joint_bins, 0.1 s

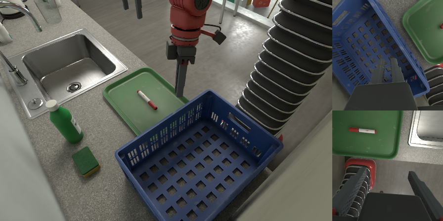R joints 75 38 -31 5 23 -39 -2, 603 -382 342, 0 0 -100, 0 -100 0, 80. L joints -60 33 25 5 -16 -34 -26, 705 -6 290, 22 13 -97, -49 -84 -22, 11. Torso joints 847. Camera 969 286 709, -37 -49 -79, -78 63 -3

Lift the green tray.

128 128 128 128 128 128 128 255 122 125 127 129 131 130 125 36 128
